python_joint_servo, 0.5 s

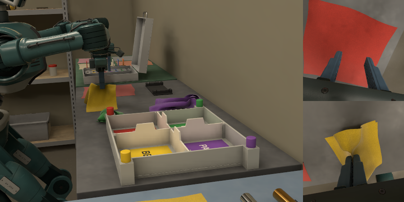R joints 100 17 -94 105 99 -86 87, 380 2 89, 0 2 -100, 1 -100 -2, 3. L joints 100 58 -90 115 99 -96 -33, 403 243 119, -1 0 -100, -100 0 1, 44. Torso joints 307. Base. Camera 308 -1485 401, 18 95 -25, 98 -19 -4
right.servo_j([1.739, 0.294, -1.638, 1.836, 1.723, -1.496, 1.525])
right.gripper.move(0.003)
left.servo_j([1.749, 1.021, -1.567, 2.010, 1.728, -1.678, -0.569])
left.gripper.move(0.044)
torso.move(0.307)
base.move(0.000, 0.000, 0.000)

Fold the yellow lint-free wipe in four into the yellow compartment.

right.servo_j([1.839, 0.310, -1.529, 1.778, 1.848, -1.621, 1.469])
right.gripper.move(0.000)
